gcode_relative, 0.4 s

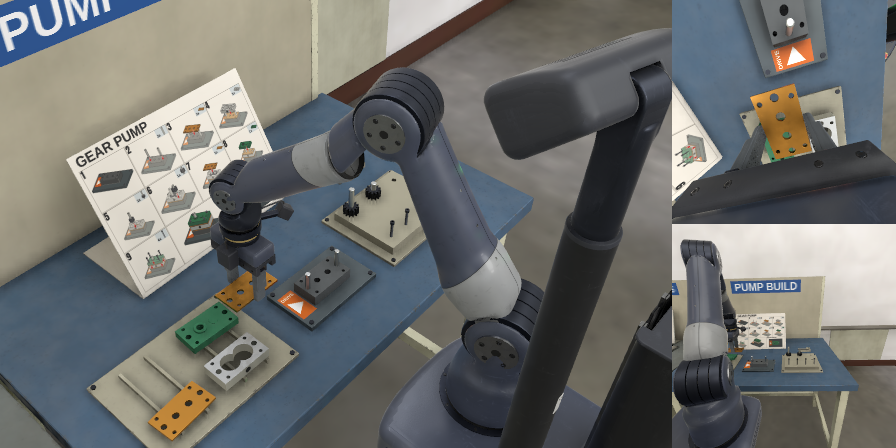R 497 134 108, 0 0 -100, -100 -4 0, 56. Base. Camera -222 700 1081, 49 -55 -67, -74 -68 2

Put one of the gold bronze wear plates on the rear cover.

G91 G1 X-20.6 Y-90.3 Z0.0 A0.0 B0.0 C0.0 S45.9
